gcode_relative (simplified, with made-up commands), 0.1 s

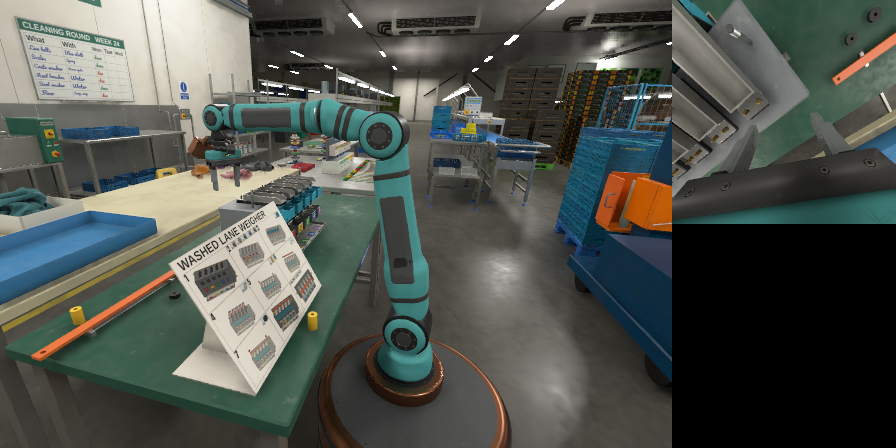R 451 544 265, 1 0 -100, -57 82 -1, 72. Base. Camera -708 437 531, 91 -23 -34, -24 -97 2

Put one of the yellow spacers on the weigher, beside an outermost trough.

G91 G1 X-15.2 Y16.2 Z-8.2 A0.0 B0.1 C-1.5 S46.8
